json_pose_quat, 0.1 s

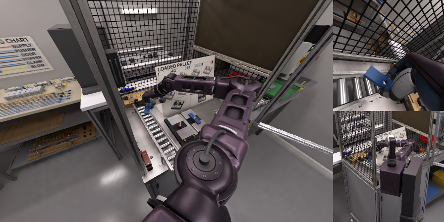R 407 -424 118, 14 2 -99, 96 22 15, 11, tips 13 22 104, 13 53 105, 5 38 53, -8 36 47, -19 35 43. Base. Head -60 43. Camera 91 -76 515, 36 -63 -68, -87 -50 0
{"arm": {"position": [0.407, -0.424, 0.118], "rotation": [0.049, 0.622, 0.779, 0.054], "gripper": 0.011, "thumb": [0.013, 0.022, 0.104], "index": [0.013, 0.053, 0.105], "middle": [0.005, 0.038, 0.053], "ring": [-0.008, 0.036, 0.047], "little": [-0.019, 0.035, 0.043]}, "base": [0.000, 0.000, 0.000], "head": [-1.050, 0.751]}

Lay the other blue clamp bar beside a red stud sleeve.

{"arm": {"position": [0.393, -0.418, 0.117], "rotation": [0.043, 0.599, 0.797, 0.058], "gripper": 0.000, "thumb": [0.014, 0.035, 0.100], "index": [0.015, 0.040, 0.100], "ring": [-0.009, 0.036, 0.048], "little": [-0.018, 0.035, 0.043]}}
